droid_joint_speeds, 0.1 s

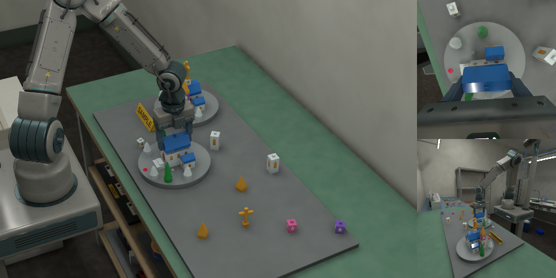R joints -54 36 -59 127 49 43 50, 459 52 925, 0 0 -100, 100 1 0, 79. Torso joints 542. Base. Camera -89 -1307 2052, 35 71 -61, 90 -44 0

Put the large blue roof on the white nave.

[0.10, 0.07, 0.11, -0.01, 0.09, -0.05, -0.08, 0.37, 0.000, 0.000, 0.000, 0.00]
